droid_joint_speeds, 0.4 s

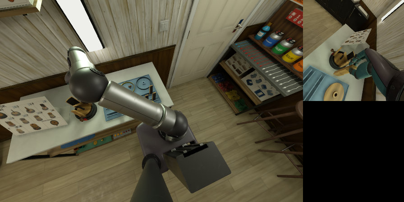R joints -57 55 -42 66 -106 -64 90, 524 448 349, 2 -1 -100, -1 100 -1, 7, tips 15 35 124, 24 56 126, 7 58 125, -10 42 57, -22 42 52. Torso joints 874. Base. Camera 1 135 918, 41 -15 -90, -35 -94 0

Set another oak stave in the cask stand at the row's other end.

[0.04, 0.22, 0.22, -0.01, 0.36, 0.35, -0.28, 1.00, 0.001, -0.001, 0.003, -0.001, -0.003, -0.001, 0.000, 0.000, 0.000, 0.000, 0.000, 0.000, 0.000, 0.000, 0.000, 0.000, 0.000, 0.000, 0.000]
